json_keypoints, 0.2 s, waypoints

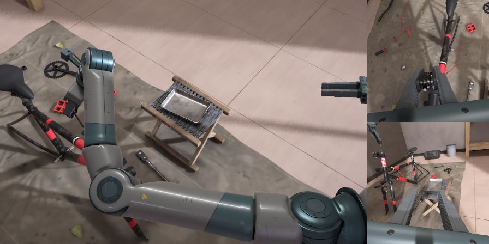R 649 -87 586, 33 91 -26, 85 -41 -33, 45. L 559 805 708, 16 48 -86, 89 -45 -8, 28. Camera -166 537 1596, 58 -7 -81, -11 -99 1
{"right": {"points": [609.3, -196.2, 617.3, 621.7, -74.2, 597.2, 676.9, -100.5, 575.8]}, "left": {"points": [539.7, 747.5, 811.3, 580.9, 794.6, 706.1, 538.0, 816.0, 709.9]}}

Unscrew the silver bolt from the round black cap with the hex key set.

{"right": {"points": [610.6, -196.3, 617.4, 622.6, -74.3, 597.3, 677.9, -100.4, 575.9]}, "left": {"points": [499.5, 786.6, 811.8, 563.1, 802.3, 710.7, 552.4, 819.1, 708.6]}}
